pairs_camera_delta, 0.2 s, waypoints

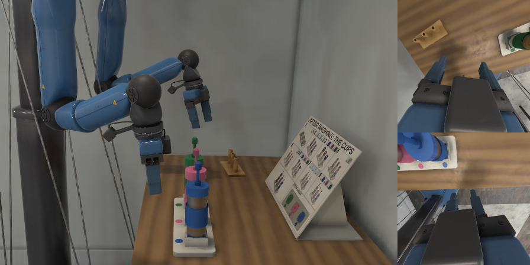R -104 123 949, 6 95 30, 19 29 -94, 32. L 12 -39 1463, 22 95 22, -49 30 -82, 79. Base. Camera 586, 3 -96 -27

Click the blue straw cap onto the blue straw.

R: position x=-27 y=+27 z=-18 rotation rx=-1.1 ry=+1.1 rz=+4.0 grip=+35 | L: position x=+0 y=+0 z=+0 | base forward=+0 left=+0 turn_left=+0.0
